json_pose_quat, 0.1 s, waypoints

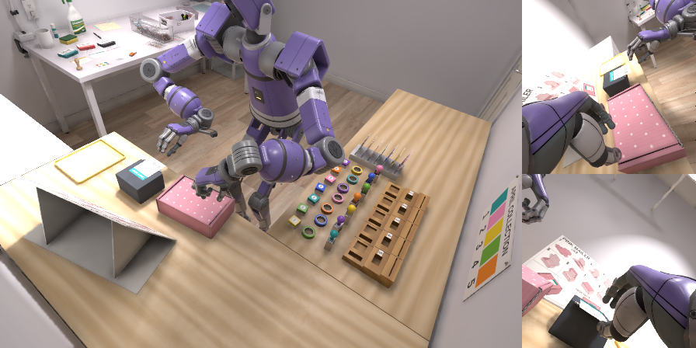R 443 -103 99, 81 3 -59, 58 3 81, 29, tips 15 25 124, 24 69 126, 6 69 126, -10 40 66. L 520 222 164, 0 0 -100, -37 93 1, 31, tips 15 -24 125, 23 -70 126, 6 -70 125, -10 -40 66. Base. Camera 932 670 838, -60 -41 -69, -63 77 9
{"right": {"position": [0.443, -0.103, 0.099], "rotation": [0.317, 0.614, 0.644, 0.328], "gripper": 0.029, "thumb": [0.015, 0.025, 0.124], "index": [0.024, 0.069, 0.126], "middle": [0.006, 0.069, 0.126], "ring": [-0.010, 0.040, 0.066]}, "left": {"position": [0.520, 0.222, 0.164], "rotation": [0.002, 0.186, -0.982, -0.003], "gripper": 0.031, "thumb": [0.015, -0.024, 0.125], "index": [0.023, -0.070, 0.126], "middle": [0.006, -0.070, 0.125], "ring": [-0.010, -0.040, 0.066]}, "base": [0.000, 0.000, 0.000]}

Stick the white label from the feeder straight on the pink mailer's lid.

{"right": {"position": [0.464, -0.098, 0.079], "rotation": [0.322, 0.610, 0.642, 0.334], "gripper": 0.030}, "left": {"position": [0.520, 0.221, 0.164], "index": [0.024, -0.069, 0.126], "ring": [-0.010, -0.040, 0.067]}}
